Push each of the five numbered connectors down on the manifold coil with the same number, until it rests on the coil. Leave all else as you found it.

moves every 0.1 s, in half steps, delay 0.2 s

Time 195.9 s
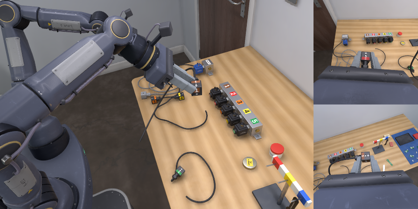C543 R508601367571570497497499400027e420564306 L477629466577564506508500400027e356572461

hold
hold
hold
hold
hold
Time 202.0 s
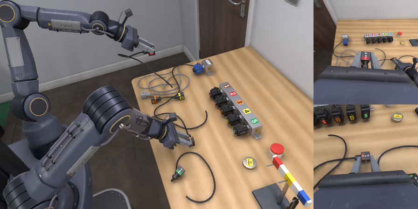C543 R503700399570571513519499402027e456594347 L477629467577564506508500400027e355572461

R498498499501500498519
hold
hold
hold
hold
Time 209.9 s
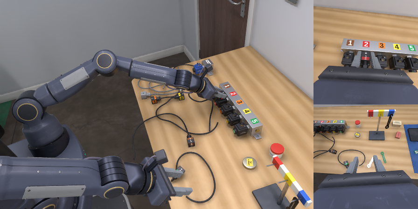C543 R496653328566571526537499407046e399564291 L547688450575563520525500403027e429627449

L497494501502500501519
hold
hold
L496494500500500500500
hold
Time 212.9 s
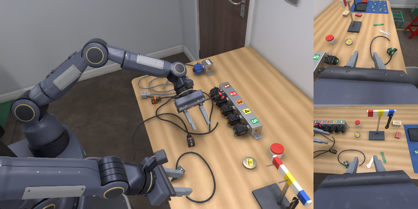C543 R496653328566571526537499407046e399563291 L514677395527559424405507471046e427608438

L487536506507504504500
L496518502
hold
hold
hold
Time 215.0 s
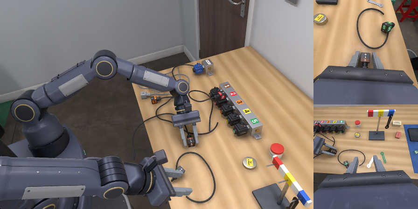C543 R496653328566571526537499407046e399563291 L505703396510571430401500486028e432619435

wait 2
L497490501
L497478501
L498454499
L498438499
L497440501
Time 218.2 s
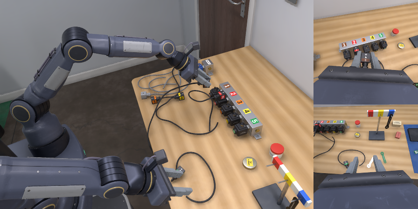C543 R496653328566571526537499407046e399563291 L532661442570571494491500400027e421591424

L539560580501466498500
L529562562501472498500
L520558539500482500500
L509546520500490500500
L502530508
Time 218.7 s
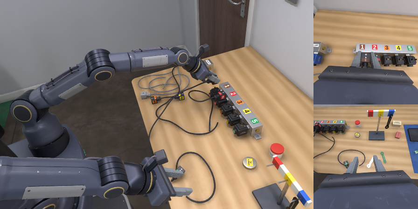C543 R496653328566571526537499407046e399563291 L543676463569571515522500402027e433614423

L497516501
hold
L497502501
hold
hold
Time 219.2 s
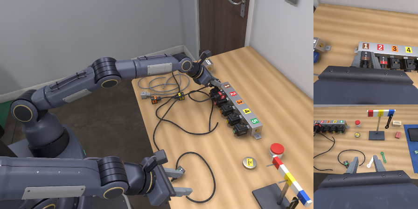C543 R496653328566571526537499407046e399563291 L544684465568571519526500403027e435621424

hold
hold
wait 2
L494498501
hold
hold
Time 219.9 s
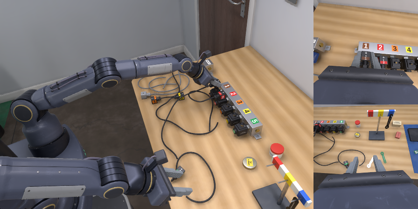C543 R496653328566571526537499407046e399563291 L544684465568571518526500403027e435621424

hold
L494500501
hold
L493504500
L493506500
L493508500
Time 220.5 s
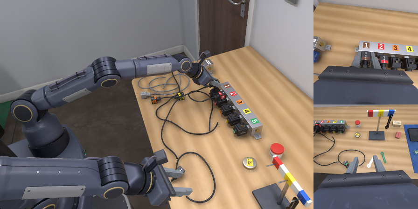C543 R496653328566571526537499407046e399563291 L544684465568571519526500403027e435620424

L496510500
L497516501
L497520501
L496528502499498502500
L496534502
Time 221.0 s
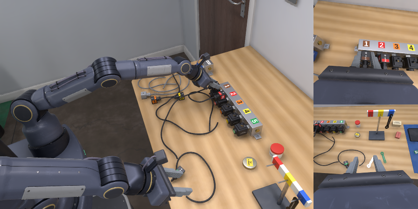C543 R496653328566571526537499407046e399563291 L543687465569570518526500403027e435621424

L496536502
L496536502
L495528504
L493512503
L493504503
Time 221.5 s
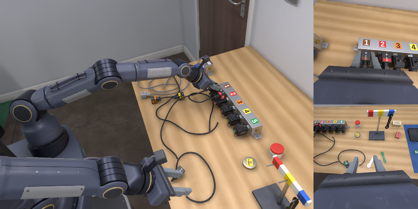C543 R496653328566571526537499407046e399563291 L543689465569570519526500404027e435623424

L494498501
L494496501
hold
hold
L494496501500500500519
hold
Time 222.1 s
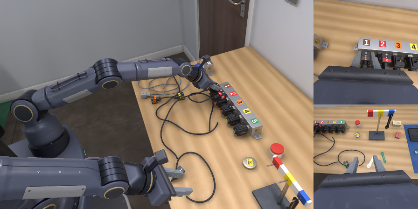C543 R496653328566571526537500407046e399564291 L543689465568571518526500404027e435622424

hold
hold
hold
L497498501
L497494501
L496488500
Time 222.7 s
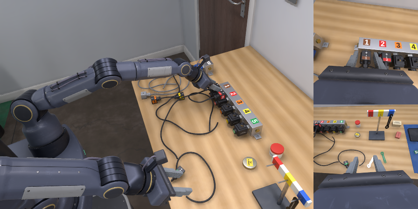C543 R496653328566571526537499407046e399563291 L543689465568571519526500404046e435622424

L493474500
L488454500
L478444505498502499500
L462452511494508498500
L442470524490514496500
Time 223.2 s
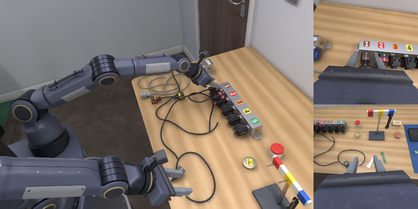C543 R496653328566571526537499407046e399563291 L542682465568571518526500403046e434618424

L421488535489518491500
L407498533491518485500
L401498525496514483500e403440630
L403498511504508486500e399460625
L409506501508504491500e403488618
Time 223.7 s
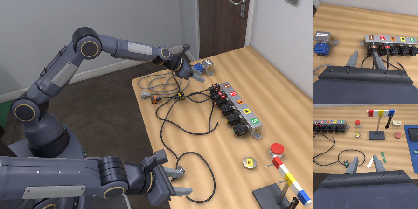C543 R496653328566571526537499407046e399563291 L524678472575566505514491401046e421599441

L417514497510504495500e407514616
L432534495510504499500e429542600
L449546491509502501500e450558582
L467550493e473556557
L484540495e493546533
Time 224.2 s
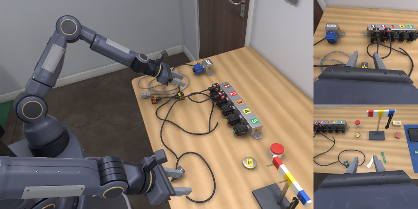C543 R496652328566571526537499407046e399563291 L503684472578561508510499401046e394600475

L497524498501502498500e502526515
L498510499e503514507
L498502499
hold
hold
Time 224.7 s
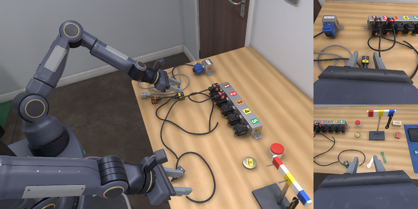C543 R496653328566571526537499407046e399563291 L501690471579561508510500400046e393606480

hold
hold
L501498498
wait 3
L498508499500498500492
L501518498
L506534499
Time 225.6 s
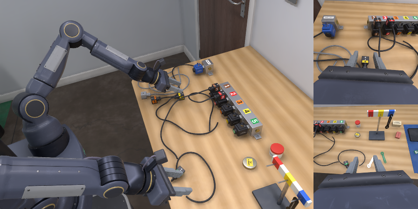C543 R496653328566571526537499407046e399563291 L501690471579561508510500400046e394606480

L510544499
L510546499
L507540500
L504528500
L502516501
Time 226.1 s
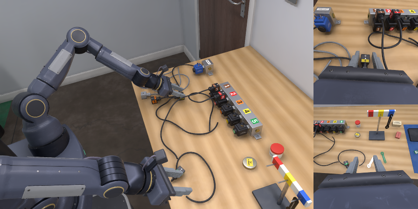C543 R496653328566571526537499407046e399563291 L503700471578562508510500401038e396615482

L500506500500500500500
hold
hold
L498498499500500500462
hold
L498498499
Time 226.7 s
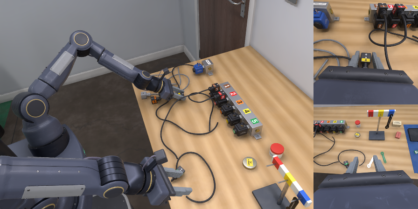C543 R496653328566571526537499407046e399563291 L504703471578562508511500401038e397620483

hold
L498496499
L498490499
L498478499
L498456499
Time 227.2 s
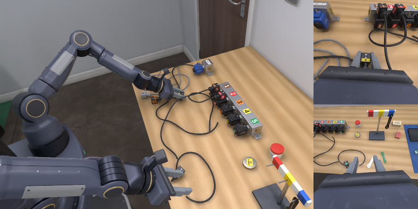C543 R496653328566571526537499407046e399563291 L504703471578562508511500401027e397620483

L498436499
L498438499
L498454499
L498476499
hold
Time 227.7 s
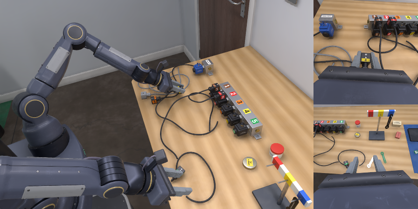C543 R496653328566571526537499407046e399563291 L504691471578562508511500401027e396609479

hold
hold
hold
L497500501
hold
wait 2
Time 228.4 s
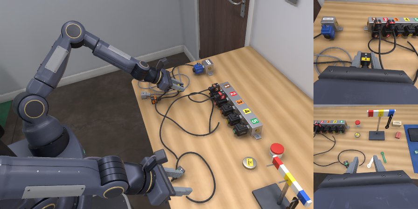C543 R496653328566571526537499407046e399563291 L504689471578562508511500401027e396606478

L501490491
L507478481498498499500
L520456461499498497500
L531440444500496496500
L541428429502496494500
L544430428502496494500
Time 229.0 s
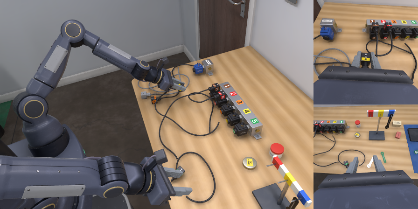C543 R496653328566571526537499407046e399563291 L506686468579561509512500401027e398603475

L548432429502496494500
L553438425502494494500
L560452424502494494500
L569464425500494493500
L574486433500494493500
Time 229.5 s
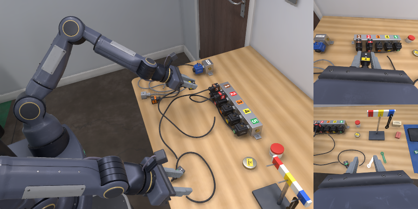C543 R496653328566571526537499407046e399563291 L518669449581557513515500401027e406595461

L581504436501494491500
L582524443503492492500
L583536448503492492500
L582546453503494492500
L577552461502494494500
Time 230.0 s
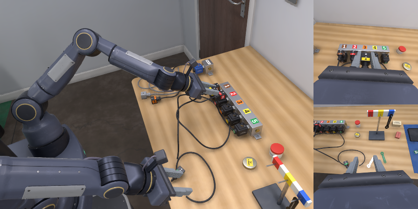C543 R496653328566571526537499407046e399563291 L538667432584552518521500402027e422603446

L559556474502496494500
L540554483
L518544495
L506530499
L499516502
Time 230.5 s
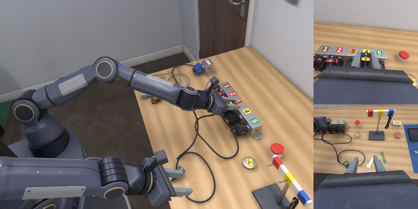C543 R496653328566571526537499407046e399563291 L556680422585548522525500403027e435625430

L496506502498498499500
hold
hold
hold
hold
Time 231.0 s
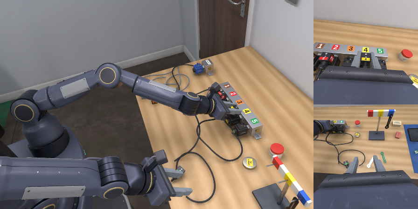C543 R496653328566571526537499407046e399563291 L556685422585548522525500403027e436629429

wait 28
L497498501501500498500
L497502501
L498506499
L499510502501500498500
L499514502
L497520501
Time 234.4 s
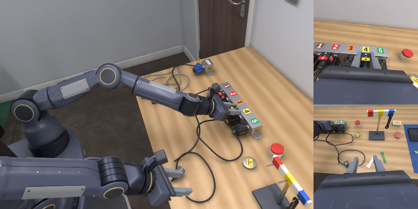C543 R496653328566571526537499407046e399563291 L557686422585547522525500403027e436629429

L496526502
L496534502
L496536502501500503500
L496536502
L496524502
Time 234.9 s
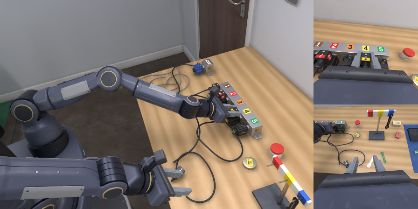C543 R496652328566571526537499407046e399563291 L557688422586545523525500403027e436632428

L496512502
L496504502
L496496502
hold
hold
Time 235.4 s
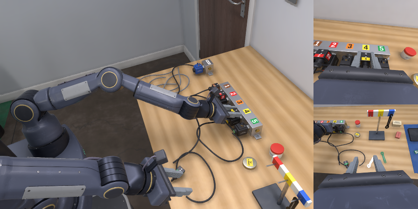C543 R496653328566571526537499407046e399563291 L557689422586546523525500403027e436632428

hold
hold
L496494502500500500519
hold
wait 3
L494502498
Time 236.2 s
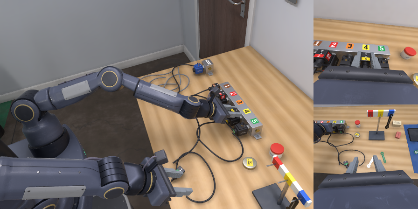C543 R496653328566571526537500407046e399563291 L557689422586547522525500403027e436632428

hold
L496494500
L493482500
L488460500
L480442506501498503500
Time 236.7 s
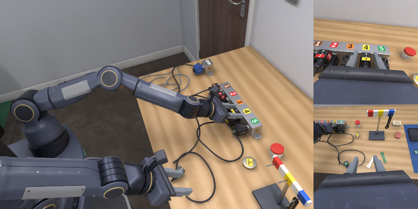C543 R496653328566571526537500407046e399563291 L557688422586547523525501403046e436631428

L472446529506496509500
L467460559511496516500
L461482587513494525500
L453494603516494531500
L444504607515496536500
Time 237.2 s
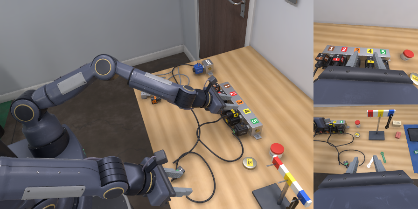C543 R496653328566571526537500407046e399563291 L552678427582550526527506404046e433620434

L436506604516500539500
L430506595512504541500
L423504591507508545500
L415504585503514547500
L409504575499522549500
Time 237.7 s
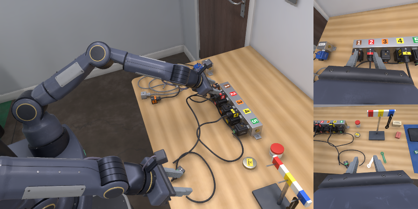C543 R496653328566571526537499407046e399563291 L538678453563569535523527406046e427615447

L401506565494530551500
L395504556488538549500
L393504541479546544500
L392502531475552539500
L398502518469556530500
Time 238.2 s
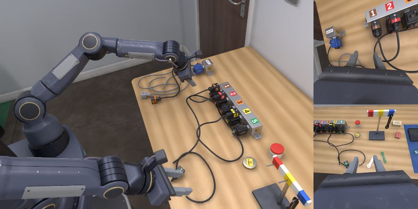C543 R496653328566571526537499407046e399563291 L514680472535591523490528404046e416613463

L402500509465560521500
L409500501462562511500
L417498497463562502500
L423496494462562492500
L429496493462562485500
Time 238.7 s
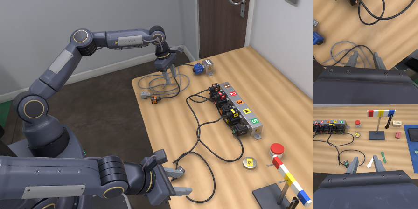C543 R496653328566571526537499407046e399563291 L489680476515598485441497419046e402617478

L434500491462558478500
L439506492463556472500
L447518494469550471500
L454528494473542471500
L470536495481526481500
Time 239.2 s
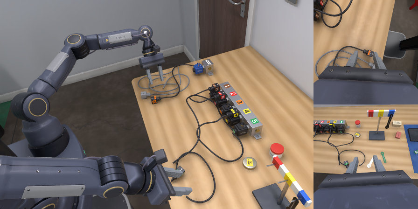C543 R496652328566571526537499407046e399563291 L470680475511583445405491469046e386629491

L485534498492512490500
L495522497
L497512498
L498502499500500500500
hold
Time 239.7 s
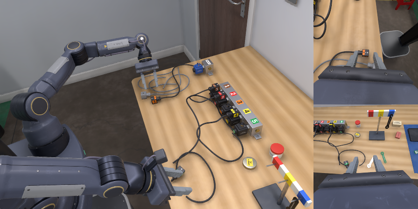C543 R496653328566571526537499407046e399563291 L465688474510575435401501485046e383637493

hold
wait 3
L499498497
hold
hold
hold
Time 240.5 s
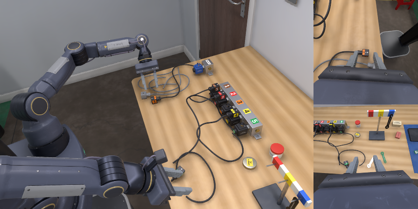C543 R496653328566571526537499407046e399563291 L465688474510575435401501485046e383637493

L498506496500500500496
L498516492
L496532488499502502500
L497542486e504516498
L499546487
L499540490
